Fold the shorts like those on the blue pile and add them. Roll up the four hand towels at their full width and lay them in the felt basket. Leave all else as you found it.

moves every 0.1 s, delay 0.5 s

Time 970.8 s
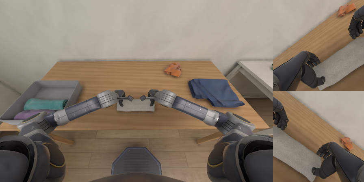C551 R524636337491600501495498600050t515514625i521580625m504579625r487580622l473582610e603599281 L475636337509600501495502400052t515486624i521420625m504420625r487419622l472417610e395598283 E500552

R500500499 L500500499
R500502499t500496500i500505500m500505500r500505500l500503499 L500502499t500503500i500497500m500497500r500497500l500497499
R500508499t500488499i500512500m500512500r500512500l500509496 L500508499t500510500i500489500m500490500r500491500l500492497
R500513499t500487498m500514500 L500513499499500500500t500513499i500486499m500486500r500487500l500490496
R500517499r500509500l500508496 L500517499l500490495e500503496
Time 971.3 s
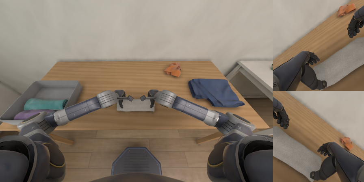C551 R524636337491600501495498600071t515504625i521590625m504590625r487590622l472592608e603599281 L475636337509600501495502400071t515496624i521410625m504410625r487410621l472410609e395598283 E500552

R500518499i500503499r500505499 L500518499r500494500
R500516499i500503499 L500516498
R500514499e500502498 L499514499
R500513499 L500513499
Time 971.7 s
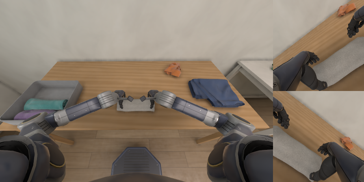C551 R524638337491600501495498600083t515498625i521596626m504595625r487596622l472596607e602600280 L475638337509600502495502400081t515501624i521405626m504406625r487405622l472405607e396599282 E500552

R500511499 L500512499
R500507499
L500501499
L500500499
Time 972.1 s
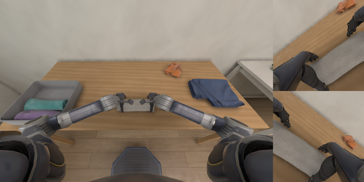C551 R524645337491600501495498600096t515489623i521603625m503606625r487606622l472604603e602603277 L475645337509600500495501400096t515511623i521394624m504394625r487394622l472396602e396601280 E500552

hold
Rt500502501i500497501m501497500r501498500l500498501 Lt500498501i500501500m500501500l500501500
Ri500498501r501497500 Li500502501m500503500r501502500l500502501
Rm500498500 L500499499
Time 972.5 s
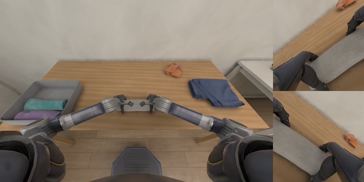C551 R524650337491600501495498600096t515489623i521606624m503606625r487606621l472604602e602603276 L475650337509600501495501400096t515512623i521394624m504394625r487394622l472395602e396603278 E500552

hold
Rt500502501m500499500r500498500l500502499 Lt500498501i500502501l499500500
R501499499t500505501r500494500l500496502 Lt501496501i500503501r500507500l499502501
Rt500510502i500498500m500497500 Lt501491502i499506501m500502500
R500499499t500515502i500495501m500496500 Lt500497501i499500500m500501500r500505500
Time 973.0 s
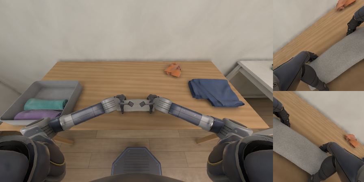C551 R524651337491600501495498600096t515490623i521604625m504604625r488605621l472602603e602603276 L475651337509600501495501400096t515510624i521396625m504395625r487394622l473398604e396603278 E500552

Rt500515502i500494502m500496501 Lt500492501i500501500m500503500
Rt500509501r500499500 Lt500488502i500502501m500504501
Rt500501500i500502499m500499500r500498500l500499501 Lt500486502i500506502m500505501
Rt500504500i500499500m500498500 L500499499t500488500i500506501m500505500r500502500l500499500
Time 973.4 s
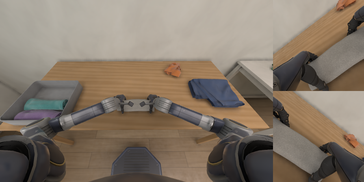C551 R524650337491600501495498600094t515493625i521602625m504603625r488600621l472601604e602603276 L475650337509600501495501400095t515507624i521399626m504397625r488399622l472403606e396603278 E500552

Rt501507500i500497501m500497500l500498501
R500499499t501509500i500495501m500496500r499498500 Li500502500
Rt500506499 Lt500497499i500500499m500502500r500502500l500501500
Rt500504499i500496500m500497500r500498500l500499501 Lt500497499i500500499m500503500r500503500l500502501
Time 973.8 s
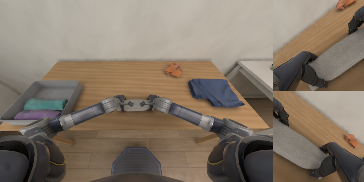C551 R524650337491600501495498600074t515508627i521595627m504598626r488598621l472598605e602603276 L475650337509600501495501400080t515496627i521403627m504400626r488402622l472404607e396603278 E500552

Rt500504499i500497499m500497500r500497500l500497501 L500499499501500500500t500496499i500500498m500503500r500504500l500503501
R500499499t500506498i500494498m500494499r500494500l500495502 Lt500496499i500501498m500504500r499504500l500503502
Rt500507498i500493498m500492499r500491500l500493502 Lt500493498i500505497m500507499r499507500l500506502
Rt500508497i500491498m500490499r500490500l500493501 Lt500491498i500508498m500510499r500510500l500509502
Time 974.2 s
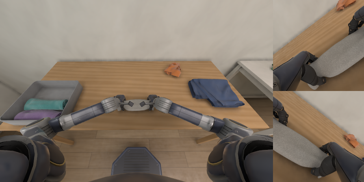C551 R524650337491600501495498600064t516514626i521592628m504595626r488595621l472596607e602603276 L475650337509600501495501400064t515487626i521411628m504404625r488404622l472403606e396603278 E500552

Rt500503499m500492500r500490500l499494500 L500499499t500494498m500509499r500511500l500510501
R500499499t500499500i500497500l499498499 Li500507499m500509500r500511500l500509499
Rt499494501i500499500l500498499 Lm500507500r500510500l499506499
Rt499490501i500501500r500501500l500501499 Lt500502500r500506500l499502499
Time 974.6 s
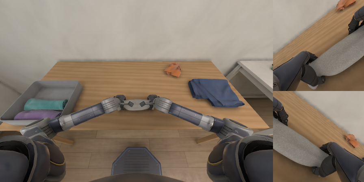C551 R524650337491600501495498600053t516520625i521586627m504590625r487591621l473590609e602603276 L475650337509600501495502400056t516482625i521414627m504408626r488408622l472406608e396603278 E500552

Rt499493501i500498500m500497501r500499500l500499500 Lt499504501i501500500r500501500
R500499499 L499499499t499508501i500498500m500500501r500497500l500498500
Rt500502500i500499500m500501500r500496500l500497500 Lt499505501i501500500r500499500l501500500
Rt501509499i500497500m500500499r500495500l500495500 L500499499i500502500m500502500
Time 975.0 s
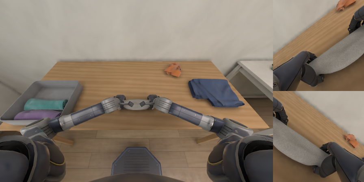C551 R524650337491600501495498600042t516523623i521580625m504581625r487580621l472582610e602603276 L475650337509600501495502400039t516475623i521422625m504420625r487421622l473421610e396603278 E500552

Rt501515498i500494499m500498499 Lt500498500i500501500m500501500r500505500l500504500
R501499499501500500500t501518497i500491499m500495499 L500499499501500500500t501493500i500502500m500502500l500505500
Rt501515497i500491499m500495500r500497500l500497500 L500499499t501489499i500504500m500502500r500504500
Rt500507499i500494500m500496500r500496500l500496500 Lr500502500l500503500
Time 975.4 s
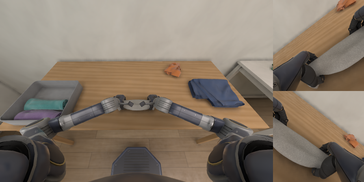C551 R524650337491600501495498600049t515515625i521579625m504579626r487580621l472582610e602603276 L475650337509600501495502400042t515479624i521423625m504423625r487424622l472421609e396603278 E500552

Rt500501500i500497500m500497500r500495500l500495500 Lt500495499m500503500r500503500l500503500
Rt499497501i500499500r500495500l500495500 Lt499499500i500502500r500504500l500504500
Rm500498500r500496500
Rt499497501 Lt499501500m500502500r500503500
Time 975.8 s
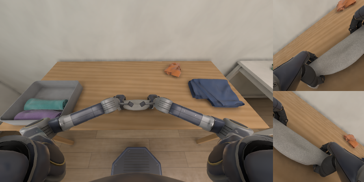C551 R524650337491600502495497600030t516530623i521573625m504577624r487575621l472577610e602603276 L475650337509600502495503400040t515479624i521424625m504424625r487427622l472425609e396603278 E500552

Rt499497501i500500501r500498500 Ll500502500
R500498499l500499500 L500498499r500502500
R500491500 L500491500
R500484500r500498500l500498500 L500484500
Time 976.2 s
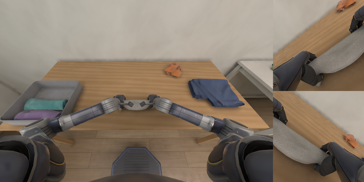C551 R524650337491600502495497600026t516531623i521570625m504574625r487570621l472571610e602603276 L475650337509600502495503400032t516473624i521428625m504427625r487430622l472429609e396603278 E500552

R500481500501500500500i500499499 L500481500501500500500t500500501e498492507
R500481500502500500500 L499481501e498491508
R500479503502500500500 L500479503502500500500e499492508
R500477506502500500500 L500477505503500500500t500499500i500501500m500501500r500501500l500501500
R500477507503501500500 L500477507503500500500
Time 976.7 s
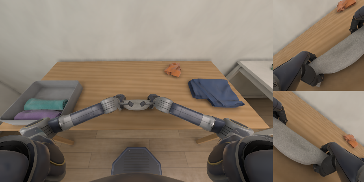C551 R524648337491600502495497600030t515527624i521571626m504572625r487568621l472569610e602603277 L475648337509600502495503400032t515475624i521428625m504428625r487433622l472431609e396602278 E500552

R500477507503501500500e501491510 L500477507503500500500
R500477507503500501500e501490509 L500477507503500500500i500501500m500501500r500501500l500501500
R500477508503500500500e500491509 L500477507503499500500t500499500
R500476510503500500500e498490512 L500476510503500500500
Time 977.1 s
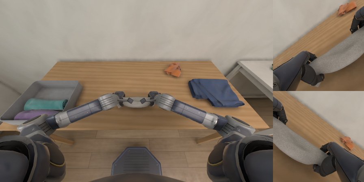C551 R524640338491600504495495600030t515527624i521570625m504572625r487567621l472568610e603600279 L475640338509599504495505400033t515476625i521428625m504428625r487433622l472431609e395599281 E500552

R500475513e498488513 L500475513502500500500i500501500r500501500
R500475514502500500500e497486514 L499475514501500500500t500498500m500501500
R500475514e497486513 L500475514502500500500l500501500
R500475513502500500500e498487512 L500475513i500501500r500501500
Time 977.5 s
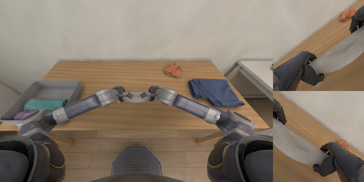C551 R524630341491599508496491600030t515527624i521570625m504572625r487566621l472568610e603597283 L475630341509599509495509401031t515475625i521429625m504429625r487434622l472432609e395596285 E500552

R500477512e497488511 L500477512502500500500m500501500
R500486506e498493507 L500487507i500502500r500501500l500501500
Re499498502 L500496501
Lt500498500m500501500r500501500
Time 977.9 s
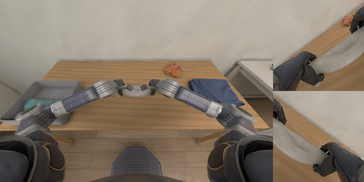C551 R524619347491599512496488599030t515527624i521570625m504572625r487566621l472568610e602592288 L475619347509599511495512401031t515475625i521429625m504430625r487435622l472433609e396591290 E500552

R500500499
Lm500501500r500501500l501501500
Lt500498499i500502500m500501500r500502500
hold
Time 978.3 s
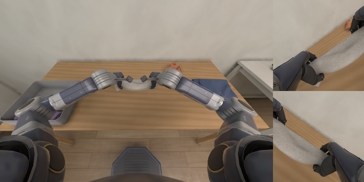C551 R524610352491599513496486599030t515527624i521570625m504572625r487566621l472568610e601587293 L475611352509599514495514401029t515474625i521430625m504430626r488435622l472434609e397586294 E500552

R500499499 Lm500501500l500501500
L500499499t500498500
B500502500
B500507500
B500514500
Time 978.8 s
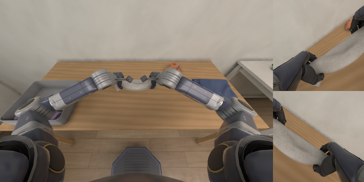C551 R524611352491599513496486599030t515527624i521570625m504572625r487566621l472568610e601587293 L475611352509599514495514401027t515473625i521431626m504431626r487437622l473435609e397586294 E500552

Lm500501500 B500521500
B500528501
L497500499500500499500 B500534501
Lt500497499l500501500 B500540500
L499499499m500501499 B500545500
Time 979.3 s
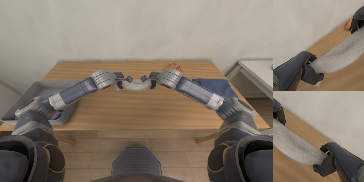C551 R524611352491599513496486599030t515527624i521570625m504572625r487566621l472568610e600587293 L475611352509599514495514401026t515473625i521432626m504432626r487437622l473436609e397586294 E500552

B500550501
B500554501
B500559501
B500562501
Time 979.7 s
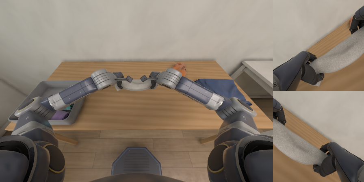C551 R524611352491599513496486599030t515527624i521570625m504572625r487566621l472568610e602587293 L475611352509599514495514401026t515473625i521432626m504432626r487438622l473436609e399586294 E500552

B500565501
B500568500
B500570500
B500570501
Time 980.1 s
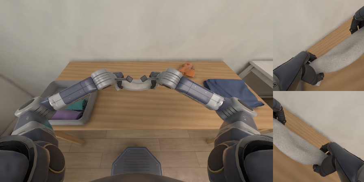C551 R524611352491599513496486599030t515527624i521570625m504572625r487566621l472568610e604587293 L475611352509599514495514401025t516472624i521432626m504432625r488438622l472437609e400586294 E500552

B500571501
B500571501
B500570501
B499568501
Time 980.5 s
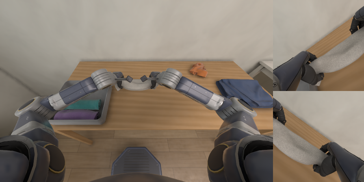C551 R524611352491599513496486599030t515527624i521570625m504572625r487566621l472568610e604587293 L475611352509599514495514401025t516472624i521432626m504432625r488438622l472437609e401586294 E500552

B500566501
B500564501
B500561501
B500557500
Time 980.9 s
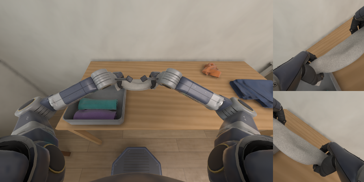C551 R524611352491599513496486599030t515527624i521570625m504572625r487566621l472568610e605587293 L475611352510599514495514401025t516472624i521432626m504432625r488438622l472437609e401586294 E500552

B500552500
B500547501
B500542501
B500536500
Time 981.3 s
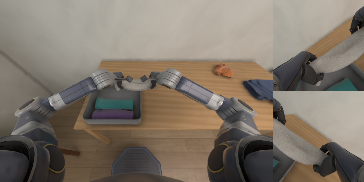C551 R524611352491599513496486599030t515527624i521570625m504572625r487566621l472568610e604587293 L475611352510599514495514401025t516472624i521432626m504432625r488438622l472437609e401586294 E500552

B500530500
B500524501
B500518500
B500511500
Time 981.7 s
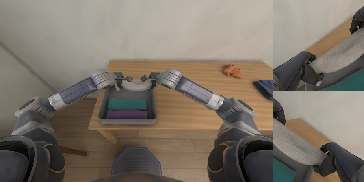C551 R524611352491599513496486599030t515527624i521570625m504572625r487566621l472568610e604587293 L475611352510599514495514401025t516472624i521432626m504432625r488438622l472437609e400586294 E500552

hold
hold
hold
hold
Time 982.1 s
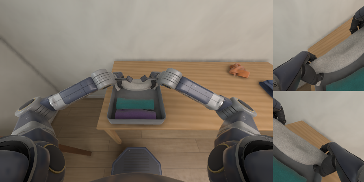C551 R524611352491599513496486599030t515527624i521570625m504572625r487566621l472568610e603587293 L475611352510599514495514401025t516472624i521432626m504432625r488438622l472437609e399586294 E500552

R501506501 L501506502499500500500
R503512504499501500500 L502513505
R504515505498501500500 L504515505499501500500
R505515504 L505514506498501500500
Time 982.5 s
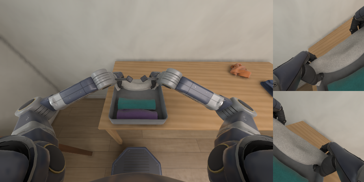C551 R524611352491599513496486599030t515527624i521570625m504572625r487566621l472568610e601587293 L475611352510599514495514401025t516472624i521432626m504432625r488438622l472437609e397586294 E500552

R505515504499501500500 L506514506
R505514504499501500500 L505514505498500501500
R503514503498500500500e500503497 L502514503e503502502
R501514502498500500500e500502499 L500515502498501500500e501503499
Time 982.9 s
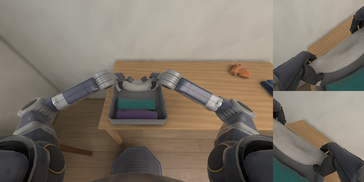C551 R525614354491599512497487599030t515527624i521570625m504572625r487566621l472568610e601588292 L476614354510599513495513401025t516472624i521432626m504432625r488438622l472437609e398587294 E500552

R500514502498500500500 L499514502e501504498
R500515501498500500500 L500514501498500500500
R500514502498500500500 L500514501498500500500
R500514502498500500500 L500514501498500500500
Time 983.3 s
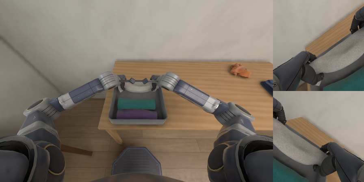C551 R527621356491599510497490599030t515527624i521570625m504572625r487566621l472568610e601592289 L478621357509599509494510401025t516472624i521432626m504433625r488438622l472437609e400590295 E500552

R500514501 L499514501498500500500
R500513499499500500500 L500514500
R500513499499500500500 L500513500499500500500
R500514500499500500500 L500513500
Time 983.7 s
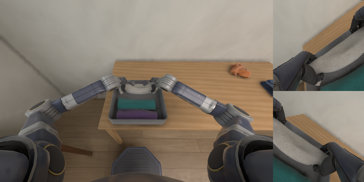C551 R527628357491599506497493600030t515527624i521570625m504572625r487566621l472568610e601593289 L478628358509599506494507400025t516472624i521432626m504433625r488438622l472437609e401591294 E500552

R500516503498500500500e497502501 L500516503499500500500e503502501
R500518506498500500500e496501503 L500518506498500500500
R500517507498499500500 L500517507498500500500
R500516506 L500516506498500500500
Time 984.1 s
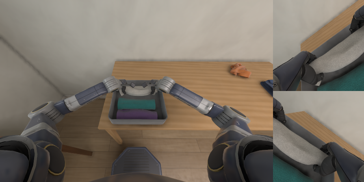C551 R527634357491600504497496600030t515527624i521570625m504572625r487566621l472568610e599596288 L478634358509600504493504400025t516472624i521432626m504433625r488438622l472437609e402594293 E500552

R500515504499500500500 L500515504
R500513502 L500513501
R500508500 L500508499
hold
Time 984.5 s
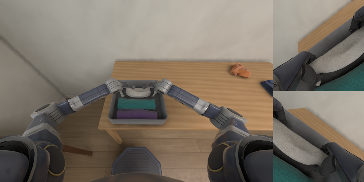C551 R527642359491600501497499600030t515527624i521570625m504572625r487566621l472568610e598597288 L478642360509600501493501400025t516472624i521432626m504433625r488438622l472437609e403596293 E500552

hold
hold
hold
hold
